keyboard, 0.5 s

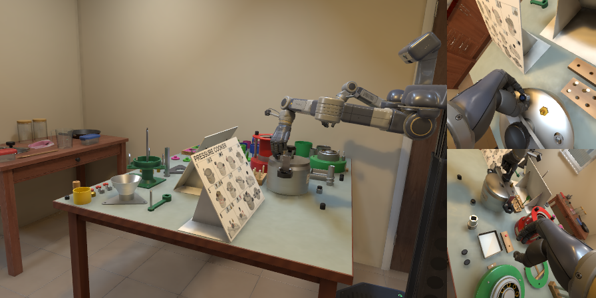R 601 203 1695, 0 100 0, -95 0 -32, 25, tips 15 27 124, 23 67 126, 6 67 125, -10 40 66, -21 39 59. L 265 315 1381, 15 97 21, 55 -26 79, 8, tips 16 -30 124, 15 -62 125, 6 -43 71, -10 -40 63, -21 -39 57. Base. Camera 493, 1 21 98, 100 -4 0

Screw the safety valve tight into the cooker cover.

L> a1 w2 e57 x8 thumb 0 -1 0 middle 0 0 -4 ring 0 0 -4 little 0 -1 -3
